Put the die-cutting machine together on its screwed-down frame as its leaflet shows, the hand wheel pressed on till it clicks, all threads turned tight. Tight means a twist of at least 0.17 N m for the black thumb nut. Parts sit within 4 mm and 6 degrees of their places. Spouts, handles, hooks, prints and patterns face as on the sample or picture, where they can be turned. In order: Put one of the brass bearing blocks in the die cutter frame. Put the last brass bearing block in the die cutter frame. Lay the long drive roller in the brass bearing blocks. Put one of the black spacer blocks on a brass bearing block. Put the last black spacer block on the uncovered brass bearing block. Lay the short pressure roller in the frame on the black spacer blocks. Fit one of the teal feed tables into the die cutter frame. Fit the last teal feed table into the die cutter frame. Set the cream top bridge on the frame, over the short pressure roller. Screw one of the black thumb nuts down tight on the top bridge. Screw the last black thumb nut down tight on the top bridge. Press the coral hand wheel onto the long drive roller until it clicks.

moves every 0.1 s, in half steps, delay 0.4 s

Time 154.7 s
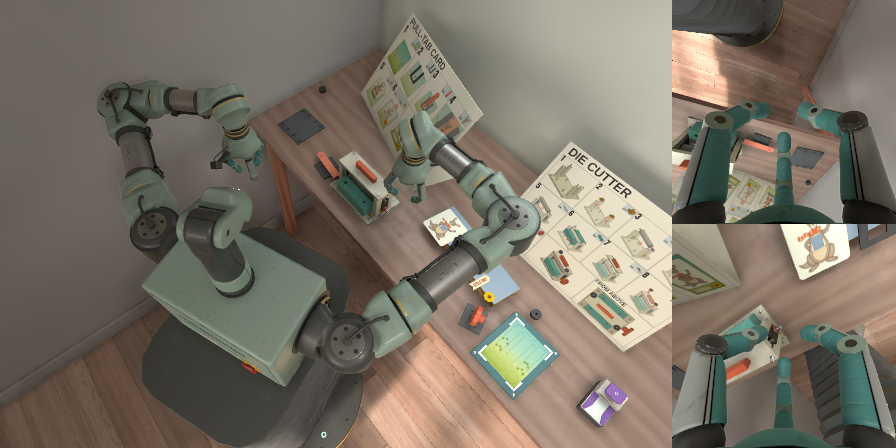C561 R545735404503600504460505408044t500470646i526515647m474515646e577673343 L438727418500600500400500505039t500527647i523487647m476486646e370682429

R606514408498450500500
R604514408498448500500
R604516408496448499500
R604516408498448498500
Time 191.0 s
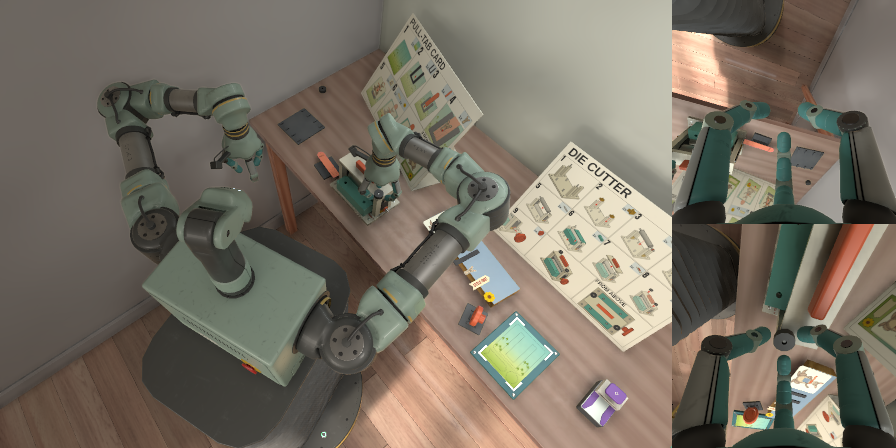C561 R525744411500600500586500551036t500474647i523513647m477513647e566671355 L438727418500600500400500505039t500527647i523487647m476486646e370682429

hold
R499498496
hold
hold
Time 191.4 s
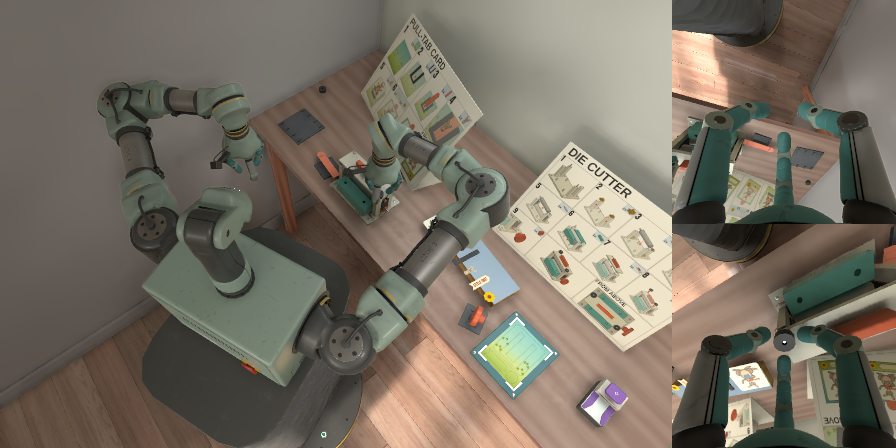C561 R525744411500600500522500598036t500474647i523513647m477513647e565668355 L438727418500600500400500505039t500527647i523487647m476486646e370682429

hold
R502504498t500509500i492496500m508495500
R502508498t500504499i498499499m503498499
R502510498t500506498i491495497m509495497
R502508498t500505500i495497500m505497500
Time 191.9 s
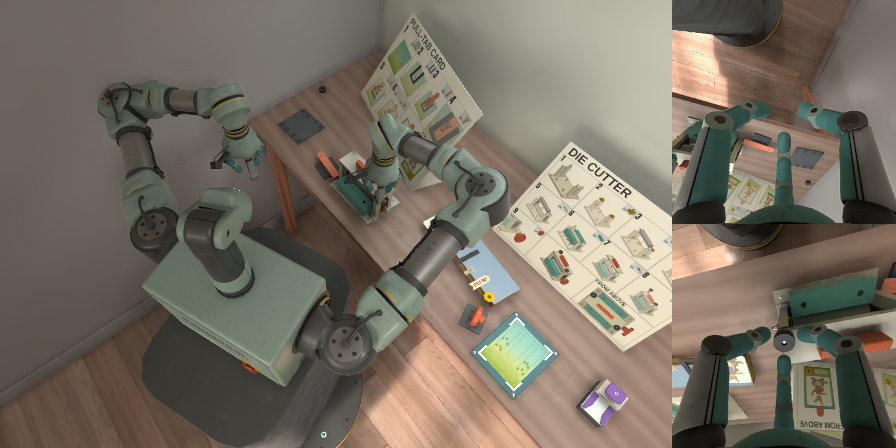C561 R525744411500600500507500600036t500474647i523513647m477513647e565667355 L438727418500600500400500505039t500527647i523487647m476486646e370682429

Rt500503501i501501501m503498501
R501504496500508500500t500501500i497499499m502499499
R501504496500546500500t500506496i490495494m509495494e503516504
R502504498500590500500t500511493i483491490m515491490
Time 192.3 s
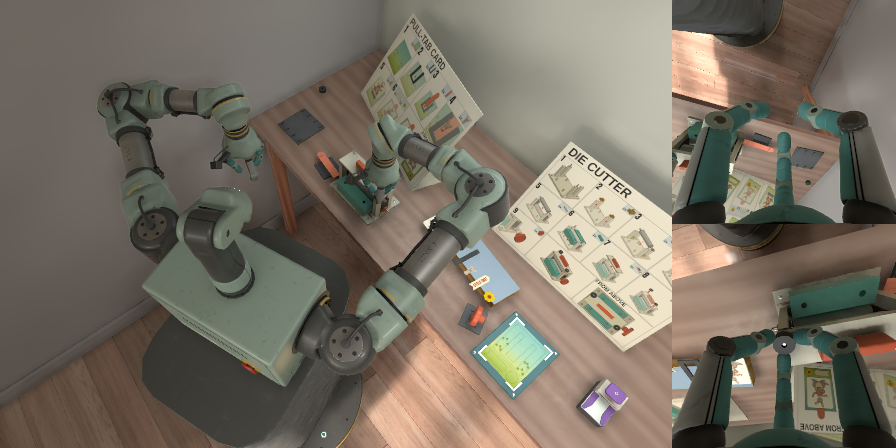C561 R525746411500600500507500600024t500480646i518510646m483510646e565668356 L438727418500600500400500505039t500527647i523487647m476486646e370682429

R502504498500626500500t500511494i484491491m515491491
R501502496500642500500
R501500496500648500500i485493492
R501502496500650500500
